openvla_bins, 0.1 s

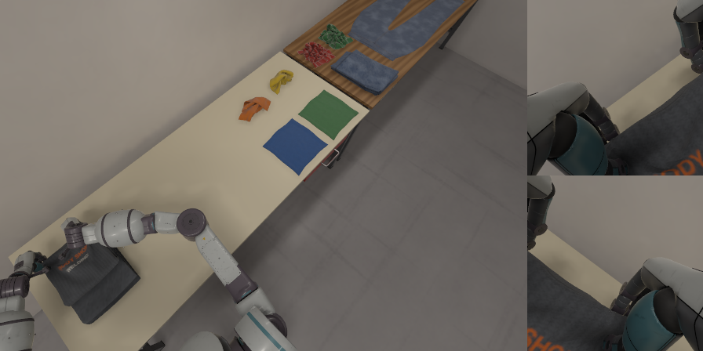R -847 268 1264, -8 39 92, -79 -58 17, 15, tips 22 38 152, 30 73 154, 5 75 154. L -978 397 1198, -7 39 92, 66 71 -25, 14, tips 22 -38 153, 29 -72 154, 6 -72 153. Base. Camera 2178, 2 -43 -90

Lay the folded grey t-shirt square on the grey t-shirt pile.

125 125 130 128 128 128 0 128 128 128 128 128 128 128 128 128 125 124 129 129 128 128 1 128 128 128 128 128 128 128 128 128 128 128 128
